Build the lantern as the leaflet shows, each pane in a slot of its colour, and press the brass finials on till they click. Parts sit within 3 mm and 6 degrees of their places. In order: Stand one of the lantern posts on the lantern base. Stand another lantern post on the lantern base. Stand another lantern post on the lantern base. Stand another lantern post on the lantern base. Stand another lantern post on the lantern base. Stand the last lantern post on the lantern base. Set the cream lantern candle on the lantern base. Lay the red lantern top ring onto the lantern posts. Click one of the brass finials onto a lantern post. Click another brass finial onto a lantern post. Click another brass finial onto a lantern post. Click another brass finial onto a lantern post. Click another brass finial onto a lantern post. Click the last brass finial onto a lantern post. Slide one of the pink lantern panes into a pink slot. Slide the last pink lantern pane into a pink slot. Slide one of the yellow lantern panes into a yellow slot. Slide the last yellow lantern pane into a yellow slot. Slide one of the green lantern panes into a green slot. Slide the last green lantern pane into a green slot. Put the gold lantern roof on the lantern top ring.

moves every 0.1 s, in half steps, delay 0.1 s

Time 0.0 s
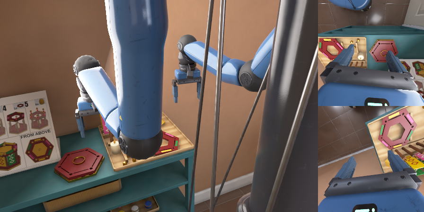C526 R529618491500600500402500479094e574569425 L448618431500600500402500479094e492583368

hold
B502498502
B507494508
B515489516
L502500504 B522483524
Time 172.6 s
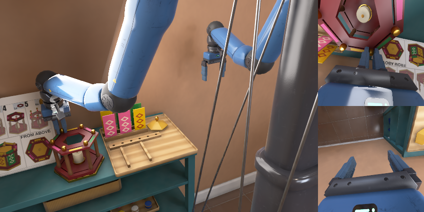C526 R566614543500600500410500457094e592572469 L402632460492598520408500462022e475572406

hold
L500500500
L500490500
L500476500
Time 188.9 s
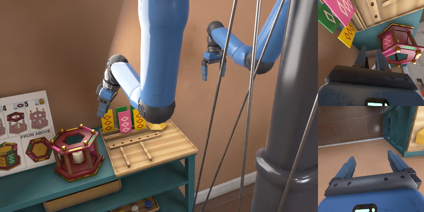C526 R566614543500600500410500457094e592572469 L441624478458591507486501401029e500579402

L538506541500464500500
L538506541503464500500
L537504539503464500500
L536504538502466499500
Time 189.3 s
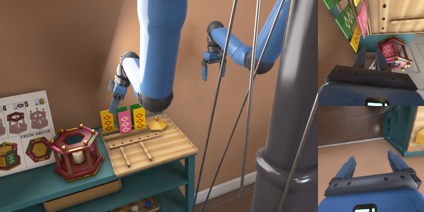C526 R566614543500600500410500457094e593572469 L449625488457590496513502401029e499577413

L532502536502470499500
L526502528502476499500
L518502519500484500500
L512502511500490500500
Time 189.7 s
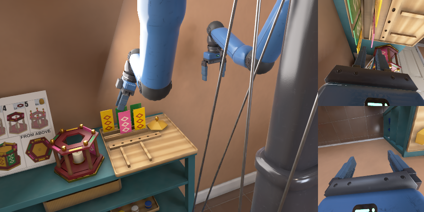C526 R566614543500600500410500457094e593572469 L455626495459591488534503406029e499572423

L508500507502494499500
L505500503502496499500
hold
hold
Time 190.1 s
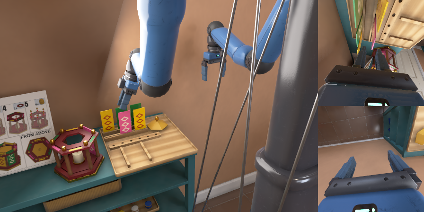C526 R566614543500600500410500457094e593572469 L457626496460591486538503408029e499571426

L500500500
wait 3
L502512499501500502500
L500524497
L500528497503500500500
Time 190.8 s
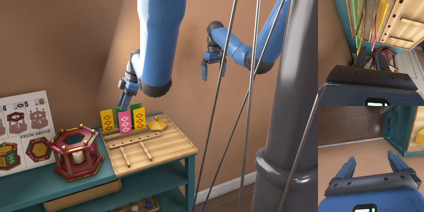C526 R566614543500600500410500457094e593572469 L457628496460591487538503408029e499571426

L500524500
L502516499
L500506500
hold
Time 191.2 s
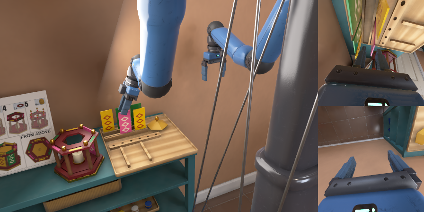C526 R566614543500600500410500457094e593572469 L457632496460591488538504408029e499571426

L500500500
L500500500500500500470
hold
L500500500
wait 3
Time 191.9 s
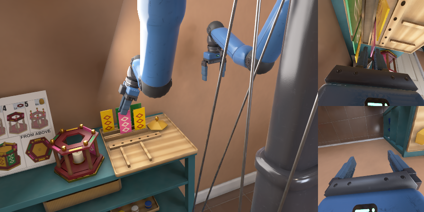C526 R566614543500600500410500457094e593572469 L457633496460591488538504408014e499571426

hold
hold
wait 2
L502484499
L502466499
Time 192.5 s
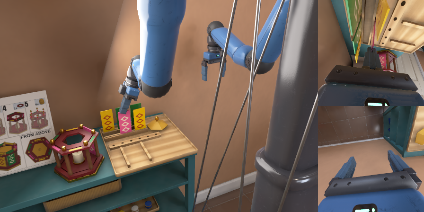C526 R566614543500600500410500457094e593572469 L457633496460591488538504408001e499571426

L502448496
L502432490
L508418481
L509410470
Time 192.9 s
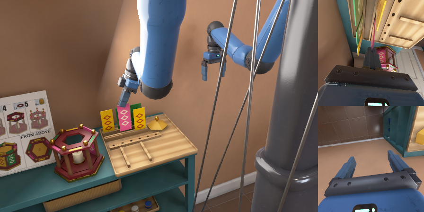C526 R566614543500600500410500457094e593572469 L457622495460591488538505408001e500572424

L500412456498506501500
L486418447498514501500
L465436438497522500500
L449454434497528500500
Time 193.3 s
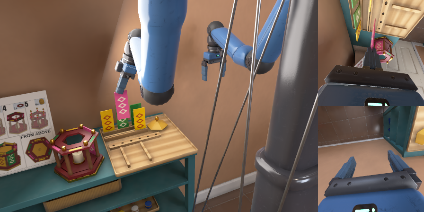C526 R566614543500600500410500457094e593572469 L457603487459591491533505406001e500575418

L439470434497532500500
L436480436498534501500
L435486439498534501500
L436490441498536501500
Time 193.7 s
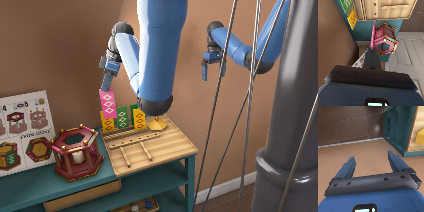C526 R566614543500600500410500457094e593572469 L445595472458591499510504401001e499578407

L438490442497536503500
L439490441497534503500
L438490442497534500500
L438490442497534500500
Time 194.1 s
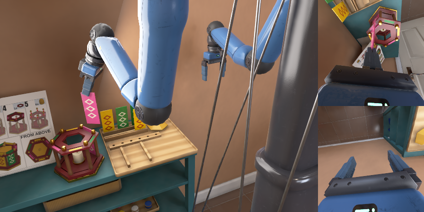C526 R566614543500600500410500457094e593572469 L431593459459591510483502402001e498580399

L436492441498534501500
L439494441498534501500
L442496444498532501500
L446500449498530501500
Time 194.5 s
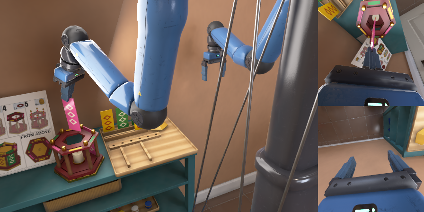C526 R566614543500600500410500457094e593572469 L417591447463591519458502409001e495580395

L458506457498524501500
L469512468498518501500
L481516482498512501500
L491516492498506501500
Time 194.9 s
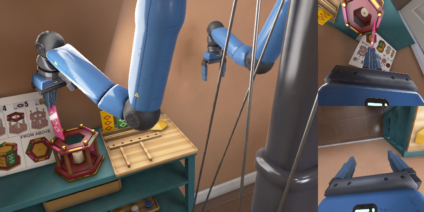C526 R566614543500600500410500457094e593572469 L408593437466591525441501419001e490579393

L497512497
L500506497
L502502499
hold
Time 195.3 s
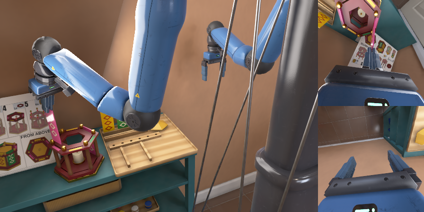C526 R566614543500600500410500457094e593572469 L406596436467591525439500421001e491579393

hold
hold
hold
L498508501
L498516501
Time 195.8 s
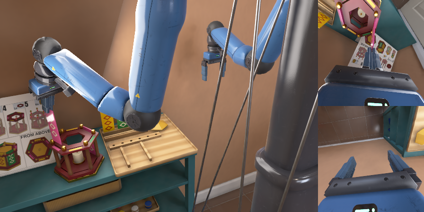C526 R566614543500600500410500457094e593572469 L406596436467591525439500421001e491579393

L500522500
L500524500
L500524500
L500520500
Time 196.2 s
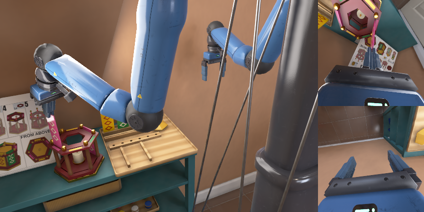C526 R566614543500600500410500457094e593572469 L406601436467591525439500421001e492580392

L502512499
hold
hold
hold
L500512500
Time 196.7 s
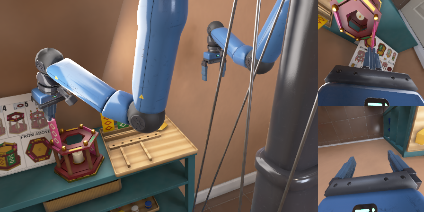C526 R566614543500600500410500457094e593572469 L406603436467591525439500421001e494580391

L500526500
L500544500
L500556500
L502560499
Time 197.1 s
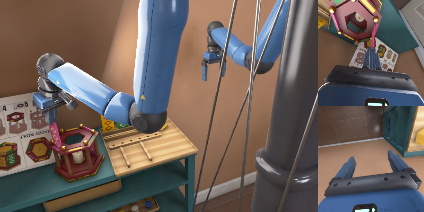C526 R566614543500600500410500457094e593572469 L406609436467591525439500421001e495580391

L502560499
L500558500
L500552500
L502538499
